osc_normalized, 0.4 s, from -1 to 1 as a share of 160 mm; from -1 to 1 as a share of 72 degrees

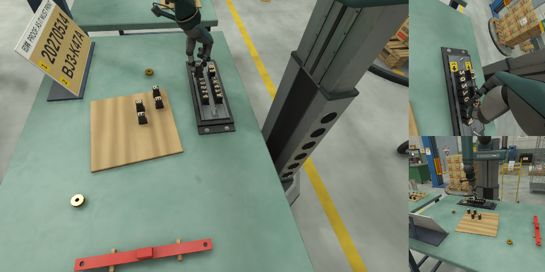R 362 -25 113, 16 35 -92, -87 -39 -29, 8, tips 15 31 123, 16 62 124, 7 45 63. Base. Camera 508 550 555, -18 -57 -80, -97 25 4

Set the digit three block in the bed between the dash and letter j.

[-0.295, -0.174, -0.007, -0.123, 0.092, -0.324, 1.00, 0.000, 0.000, 0.000, 0.000, 0.000, 0.000, 0.000, 0.000, 0.000, 0.000, 0.000, 0.000]
